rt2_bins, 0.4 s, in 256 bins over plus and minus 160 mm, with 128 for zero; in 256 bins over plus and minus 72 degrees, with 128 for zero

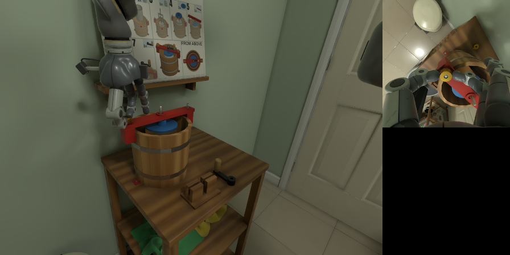R 551 374 224, 4 -3 -100, 83 -56 5, 26, tips 0 -26 157, 30 95 176, 0 23 161, -30 96 176. Base. Camera 56 491 438, 75 -51 -42, -54 -84 5

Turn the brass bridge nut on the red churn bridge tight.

0 128 129 128 128 128 198 197 128 126 128 128 144 119 128 132 128 128 142 120 128 128 128
